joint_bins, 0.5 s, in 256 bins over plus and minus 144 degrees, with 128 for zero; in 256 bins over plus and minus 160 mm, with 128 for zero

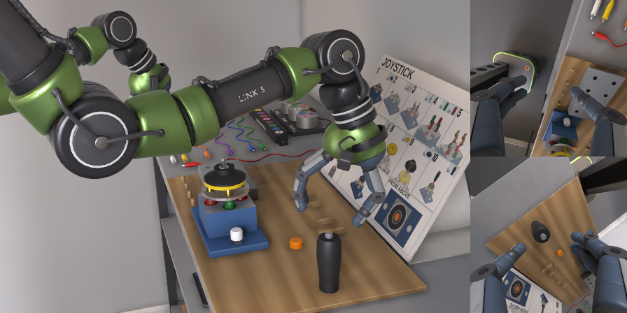R joints -11 24 79 -14 -85 -142, 603 -119 154, -26 14 -95, -84 45 30, 70, tips 0 -44 145, 12 43 146, -12 43 146. L joints 30 -14 121 12 -73 160, 384 370 141, -7 -1 -100, 98 17 -7, 68, tips 0 43 145, 12 -42 146, -12 -42 147. Torso joints 776. Base. Camera 279 -943 601, 20 91 -37, 97 -23 -6

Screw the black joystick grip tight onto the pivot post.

128 128 124 128 131 129 118 128 132 128 128 124 128 128 124 128 128 128 128 128 128 128 138 128 128 128 128 128 128 128 128 128 128 128 128 128
